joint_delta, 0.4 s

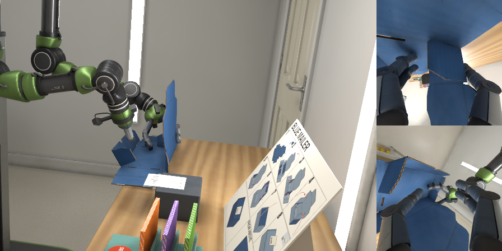R joints 0 -7 111 20 -86 -116, 427 -68 126, -11 81 -57, -55 43 71, 63, tips 0 -40 145, 12 40 147, -12 39 147. L joints -4 -10 91 36 -18 -170, 537 88 38, 39 -62 -68, 91 35 21, 83, tips 0 51 146, 12 -50 147, -12 -49 146. Torso joints 697. Base. Camera 722 -1307 503, -7 96 -27, 99 10 9

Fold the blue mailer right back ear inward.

R542530459506570412501t500500500i500500500m500500500 L490499492503523475498t500499501i500502501m500500500 B500500500
